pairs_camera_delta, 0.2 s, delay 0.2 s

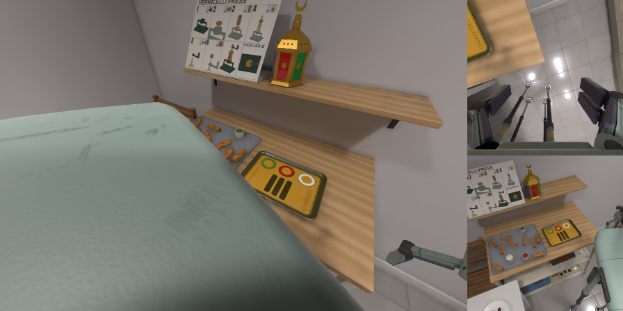R 318 218 239, 8 69 72, 61 54 -58, 114. Base. Head 58 42. Camera 514, 0 -74 -67

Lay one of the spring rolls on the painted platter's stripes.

position x=-61 y=-44 z=+68 rotation rx=+3.1 ry=-6.6 rz=-10.8 | base forward=+0 left=+0 turn_left=+0.0
